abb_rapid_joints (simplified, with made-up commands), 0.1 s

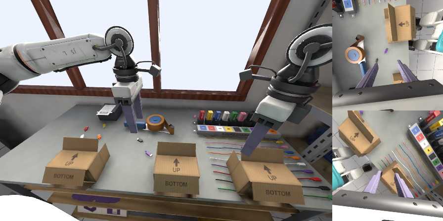R joints 130 24 -117 94 -54 81 -4, 450 -110 208, 0 0 -100, 88 -47 0, 50. L joints 122 58 -101 111 -68 99 -16, 398 266 211, 0 0 -100, -94 -35 0, 70. Torso joints 316. Base. Head 24 34. Camera 151 36 484, 75 33 -57, 41 -91 0
T_ROB_R: MoveAbsJ [130.2,24.5,-117.1,93.9,-54.4,81.3,-4.0], v10, fine, tool0;
T_ROB_R: g_MoveTo 50.3;
T_ROB_L: MoveAbsJ [121.9,57.6,-100.8,111.0,-68.5,99.1,-15.8], v10, fine, tool0;
T_ROB_L: g_MoveTo 70.0;
Set_torso [316.5];
Set_base [0.0,0.0,0.0];
Set_head [24.0,34.5];

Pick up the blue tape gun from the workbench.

Set_base [-0.2,0.0,0.0];
Set_head [24.2,34.4];
